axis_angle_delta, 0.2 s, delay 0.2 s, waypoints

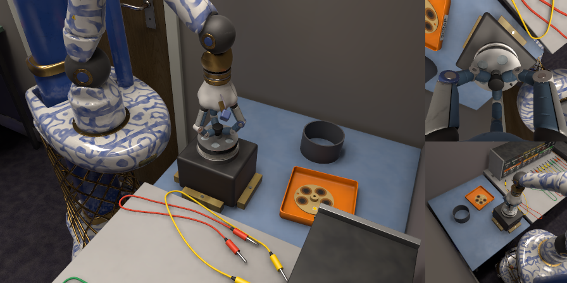R 385 154 934, 0 0 -100, -87 -49 0, 21, tips 0 -19 132, 16 9 132, -15 10 132. Base. Camera 921 -311 1516, -58 49 -65, 65 76 -1

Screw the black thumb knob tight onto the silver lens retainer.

position: 0.0 0.0 0.0; rotation: -0.04 0.11 0.99 0.6; gripper: 2.5; thumb: 0.0 -0.2 0.0; index: 0.2 0.1 0.1; middle: -0.2 0.1 0.0
base: 0.1 0.1 0.0
